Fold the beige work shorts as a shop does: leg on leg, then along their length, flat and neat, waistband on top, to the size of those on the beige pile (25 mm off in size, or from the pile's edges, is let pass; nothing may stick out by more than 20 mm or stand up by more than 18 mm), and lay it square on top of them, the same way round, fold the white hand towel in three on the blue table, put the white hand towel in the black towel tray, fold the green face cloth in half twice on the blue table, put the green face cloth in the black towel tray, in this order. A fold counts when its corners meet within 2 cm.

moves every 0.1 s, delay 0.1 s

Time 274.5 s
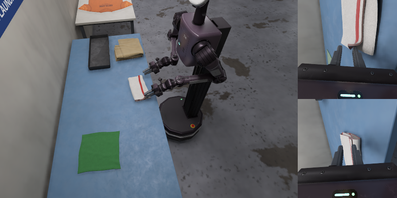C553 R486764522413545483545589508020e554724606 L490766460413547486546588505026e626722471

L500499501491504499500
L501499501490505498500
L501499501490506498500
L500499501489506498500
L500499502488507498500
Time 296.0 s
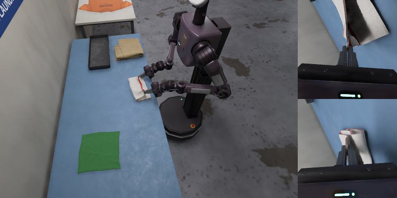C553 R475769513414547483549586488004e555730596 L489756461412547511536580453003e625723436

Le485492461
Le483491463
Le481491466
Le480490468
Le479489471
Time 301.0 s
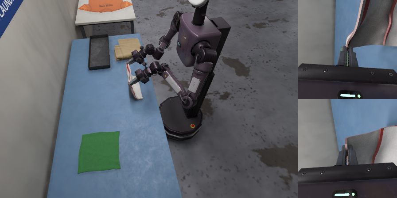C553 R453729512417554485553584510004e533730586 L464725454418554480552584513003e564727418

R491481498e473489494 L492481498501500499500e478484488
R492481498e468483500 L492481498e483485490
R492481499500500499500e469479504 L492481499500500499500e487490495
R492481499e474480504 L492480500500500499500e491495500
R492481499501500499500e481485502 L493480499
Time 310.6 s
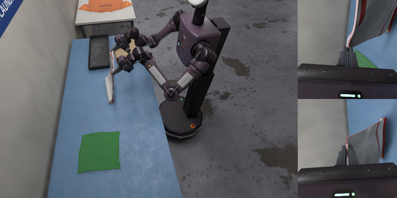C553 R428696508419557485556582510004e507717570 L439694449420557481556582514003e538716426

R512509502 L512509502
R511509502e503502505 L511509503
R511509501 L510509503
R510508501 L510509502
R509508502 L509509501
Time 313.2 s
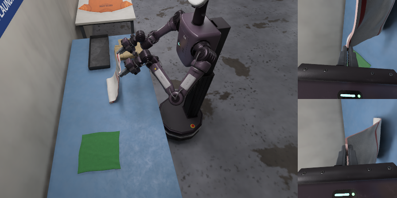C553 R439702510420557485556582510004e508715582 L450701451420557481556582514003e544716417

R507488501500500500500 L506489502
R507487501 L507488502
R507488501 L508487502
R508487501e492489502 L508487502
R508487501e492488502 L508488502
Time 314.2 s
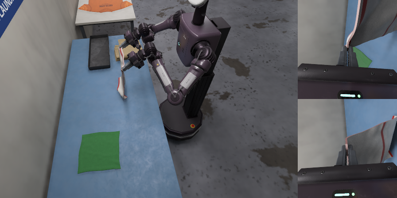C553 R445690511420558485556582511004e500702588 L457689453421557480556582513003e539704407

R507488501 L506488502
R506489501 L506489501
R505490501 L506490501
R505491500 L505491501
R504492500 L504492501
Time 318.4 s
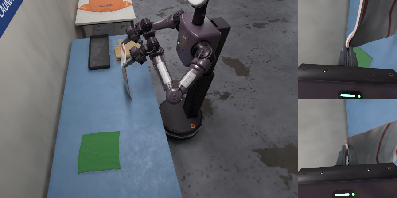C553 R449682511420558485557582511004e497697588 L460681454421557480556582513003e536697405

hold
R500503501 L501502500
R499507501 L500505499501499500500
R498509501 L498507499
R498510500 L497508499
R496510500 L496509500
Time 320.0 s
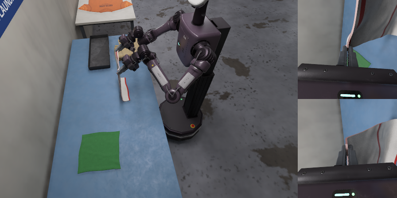C553 R437698510423563486562578512004e503710580 L448696451424562481560578515003e537710416

R491510498500500498500 L491510499501499498500
R492509498 L492509499
R492508499501500499500 L492508499500500499500
R493507499501500498500 L493507499500500498500
R494507499 L494507499
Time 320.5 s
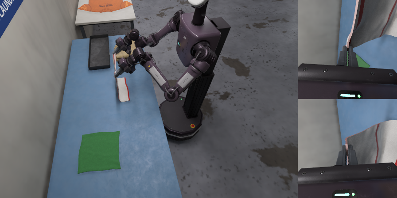C553 R431703509425565486564576513004e506716573 L443701451426565481563576516003e537715424

R494507499500500499500 L494507499501500499500
R495505499 L495506499
R498502500 L498502500500500499500
hold
R502499500500500500500
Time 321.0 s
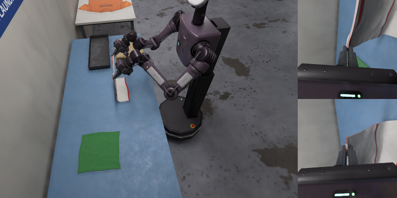C553 R428707509427567486566574513004e509719567 L439705450428567482565574517003e537717429

L502499501
hold
hold
hold
hold
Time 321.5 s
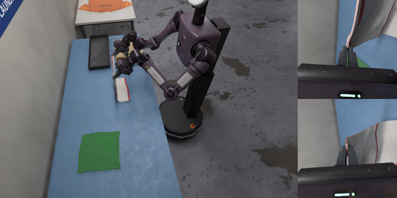C553 R428707509427567486566574513004e509719567 L439705450428567482565574517003e537717429

hold
hold
hold
hold
hold
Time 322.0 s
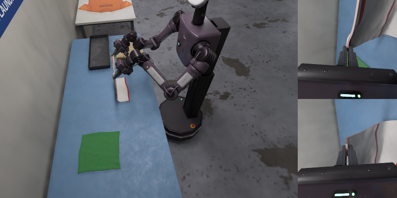C553 R428707509427567486566574513004e509719567 L439705450428567482565574517003e537717429

hold
hold
hold
hold
hold
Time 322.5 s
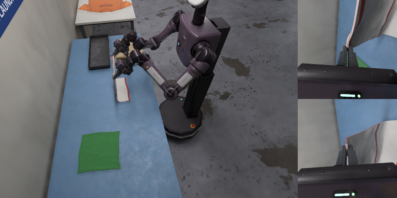C553 R428707509427567486566574513004e509719567 L439705450428567482565574517003e537717429

hold
R499499499 L500500500
R496500499500500499500 L498501499
R495501498500499499500 L496502499
R495501498 L496502499500499499500
R496502498500499499500 L497502499
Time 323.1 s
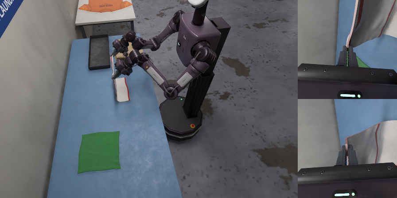C553 R426707508428568486566574513004e510720564 L438705450428567482565574517003e537718431

R495502498 L497502499
R495502498500499500500 L496503499500499499500
R495503498500499500500 L496503499
R494503498500499499500 L496503499501499499500
R494503499500499499500 L495504499
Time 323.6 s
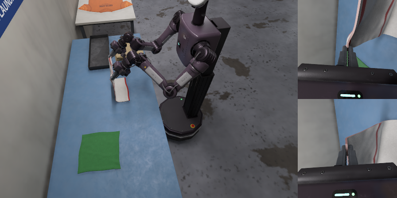C553 R422709507429568484567573515004e513722557 L435707449429568481566573518003e536718434

R494503498500499499500e503499481 L495503499500500499500
R493504498e503498481 L495504498500500499500
R492504498501500499500e503498483 L494504498500500499500
R493506498 L494506498
R493505498500500499500 L494506499501500499500
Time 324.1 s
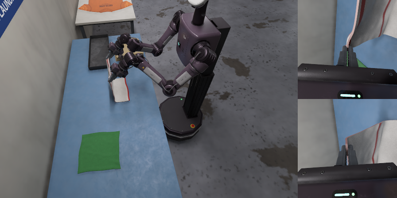C553 R418712506431570484569571516004e514722549 L431710448431570481567571519003e535719440

R494506498500500498500 L496506499501499498500
R497506499 L499505500
R501506500500500499500 L501506500500500499500
R507506502501500499500 L506506501500501498500
R510506503501500498500 L510505503501500498500
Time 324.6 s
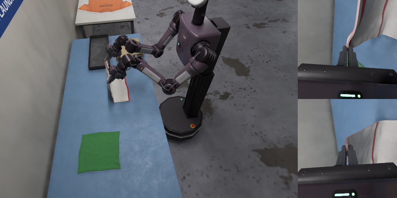C553 R415715505433572484570569516004e515722545 L428714447433572481569570520003e535720444

R511506504 L512506503501500498500
R512506503500500498500 L512507503
R511506503500500498500 L511507503500500498500
R510507503500500498500 L510507503501500498500
R510507503501500498500 L509507503501500498500
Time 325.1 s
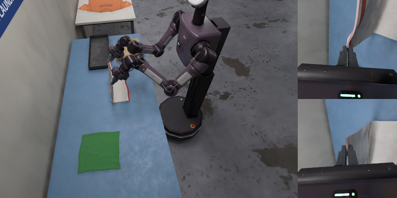C553 R420719506435574485572567517004e517724550 L433718449435574482571567520003e538721440

R510507503501500498500 L509507503501500497500
R509507503501500498500 L510507502
R509507502500500498500 L510507502500500498500
R509507502500500498500 L509507503500500498500
R509507502501500497500 L509506502501500498500
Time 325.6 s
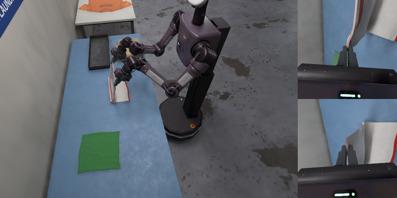C553 R425724508438577485575564518004e519726554 L438723450439577483574564521003e540723438

R509507502 L509507502501500498500
R509507503500500498500 L509507503501500498500
R509507503500500498500 L509507503500500497500
R509506502501500498500 L509507502
R508507502501500498500 L508506502501499498500
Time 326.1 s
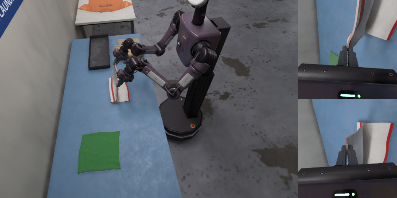C553 R429729509441580486578560518004e520727557 L443727451442580484577560521003e543724436

R508507502500500498500 L508506503501500498500
R508506502500500498500 L508506502501500498500
R508505502501500498500 L508506502501500498500
R508505502501500498500 L508506502500500498500
R507505502500500498500 L507506502500500498500
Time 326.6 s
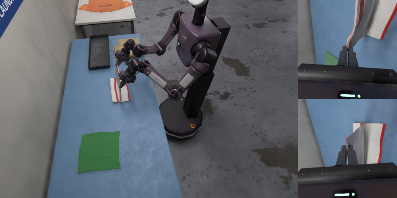C553 R433733510444582487580557519004e522728560 L446731452445582485579557522003e545725434

R507505502500500498500 L507505502501500498500
R507505502e499500500 L507505502501500498500
R507505502501500499500e499500500 L507505501
R506505501501500498500e501501500 L506504501500500499500
R506504501e502501500 L506503502500500498500
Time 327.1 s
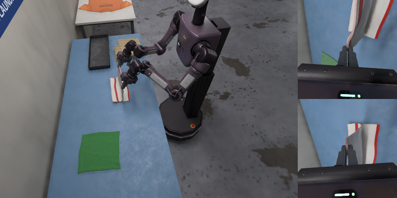C553 R436736511447584487582555519004e522729562 L450735453447584486581555523003e547726433

R506504502500500499500e502501499 L505503502
R504502501500500499500e501501498 L503502501
hold
L502499500
hold
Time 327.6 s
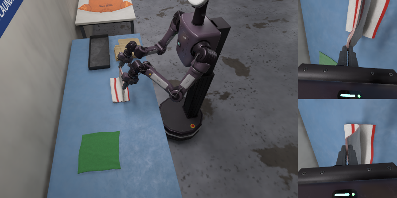C553 R438738511449585488583553519004e523729563 L451737453449585486581553523003e547726432

hold
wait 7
R504499501 L504499501
R506499502 L506499501501500499500
R508499502 L508499502
R509499502500500499500 L509499502
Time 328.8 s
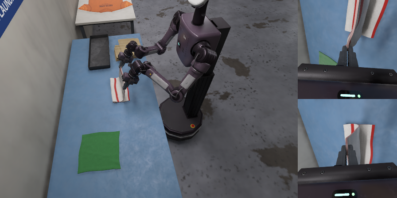C553 R439738511449585488583553519004e523729564 L452737453449585486582553523003e548726431

R510499503 L510499502500500499500
R511499503500500499500 L511499502
R510499503 L511498503501500499500
R510499502501500499500 L511499502e499496492
R510499502 L511499502500499499500e498495492
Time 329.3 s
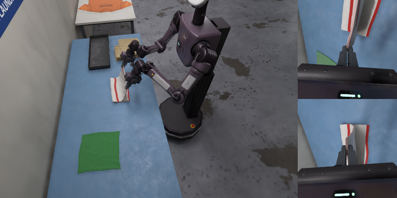C553 R444738513450586488583552519004e523729570 L457736455450586487583552523003e549725427

R509499502500500499500 L509499502500499498500e500497494
R509499502 L508499502e500499497
R507499502 L507499502e501500498
hold
hold
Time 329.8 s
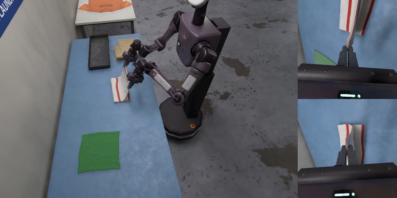C553 R448738514451586488584551520004e522728575 L462736456452587487583550524003e550723422

L501499500
hold
R502499500
hold
R501501500500500499500 L501501500
R500504500500500498500 L500504500500500499500
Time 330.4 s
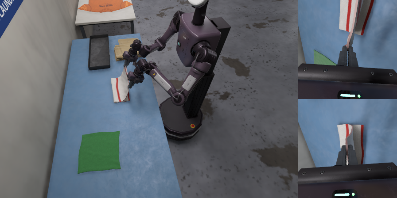C553 R448738514451586488584550520004e523728575 L462736456452587487583550524003e550723422

R500506500501500498500 L500506500501500498500
R500506500501500498500 L500506501501501498500
R500506500500500498500 L500506501500501498500
R500506500500500498500 L500506500500500498500
R500507500501499498500 L500506500500500498500
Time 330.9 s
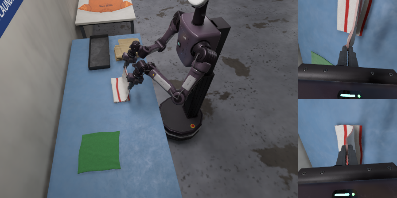C553 R448741513454588489586547520004e524729572 L461740456455588488585547524003e550725425

R499507500501500498500 L499506500501500498500
R498507500501500497500 L499507500501500497500
R498507500501500497500 L499508500501500497500
R498507500500500497500 L498507500500500497500
R498507499500500497500 L497507499500500497500
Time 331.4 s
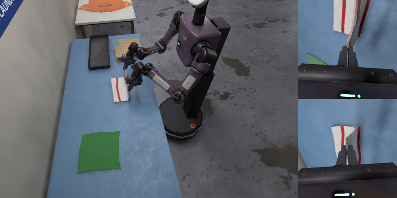C553 R446746513459591490588542521004e525730569 L460744456459591489587542524003e550726429

R497507499501500498500 L496506499501500498500
R495506499501500498500 L496506499501500498500
R494505499501500497500 L496505499501500497500
R494505499501500497500 L495505499501500497500
R494506499500500498500 L493505499501500497500
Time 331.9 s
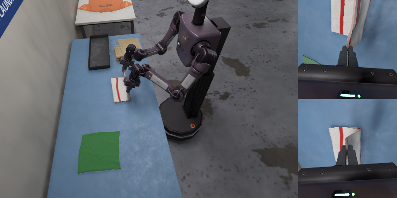C553 R443750513464593491590537522004e524730563 L458748455464593490589538525003e549727434

R494506499500500498500 L493506498500500497500
R494505498501500497500 L493505498500500498500
R493504498501500497500 L494504498501500498500
R493505498501500497500 L493504499501500497500
R493505499501500497500 L493505499501500497500
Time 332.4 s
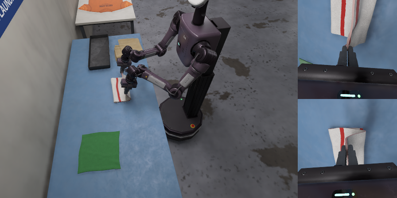C553 R439753512469595492592532522004e523729557 L453751454469595491591532525003e546727440

R493504498500500498500 L493504498501500497500
R494504498500500498500 L494504498501500497500
R494504498501500497500 L494503499501500498500
R493503499501500497500 L493503499501500498500
R493503499501500498500 L493504498500500497500
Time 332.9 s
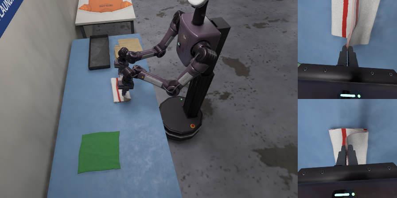C553 R435756511474596493594527523004e520727552 L449754453474596493593527526003e542725445

R493504499501500498500 L493504498500500497500
R493503499500500497500e491490486 L494503498501500497500
R495503498500500497500 L495503499
R495503498501500498500 L495503499501500498500
R495504499501500498500 L495503499500500498500
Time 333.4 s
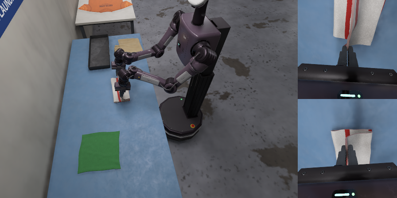C553 R430759510480598495595521523004e517723546 L444757452479598494594521526003e538723449

R494504499 L495503499500500498500
R495504499500501499500 L495504499501499498500
R496503499501500498500 L496503499501500498500
R496503500501500498500 L497503499
R497503499 L496503499500500499500
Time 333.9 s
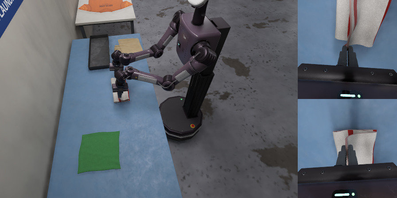C553 R427762509484599496596517523004e514720542 L441760451484599496595517526003e534719453

R497503499500500499500 L497503499500500498500
R497503500500500498500 L498503499
R498502500 L498503499501500499500
R499501500
hold
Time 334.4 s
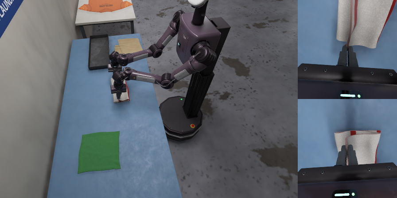C553 R425764508487599496596514523004e512717539 L439762451486599496595515526003e531717455

hold
R502498500
L501499500
R500500501501500499500 L499500500500500499500
R498501501 L498501500500499498500
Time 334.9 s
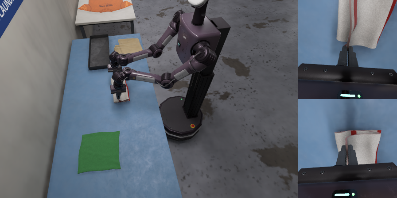C553 R424764508487599496596514523004e512717539 L438762451486599496595514526003e531717455

R497502501500500498500 L498502499
R498503501500500498500 L497503498500500498500
R498502500501500498500 L497503498501500498500
R498503501 L498504499501500498500
R498504501501500498500 L498504499501500498500
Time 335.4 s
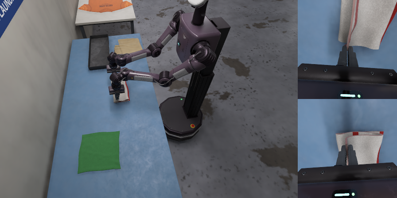C553 R423766508490600498597510523004e510714537 L436764450490599497596510527003e528713456

R499505501 L498505499500500498500
R499504500500500499500 L499505499500500498500
R499504500500500498500 L500504500
R500504500 L500503500501500499500
R501504500501500499500 L500503500
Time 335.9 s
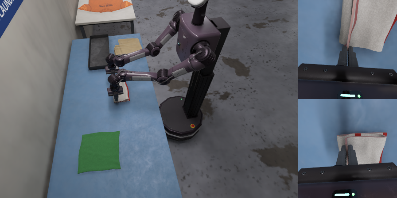C553 R421769508494600499597506523004e507710536 L434767450494600498596507527003e525710457

L501501500500500499500
L502500500
hold
hold
hold
hold
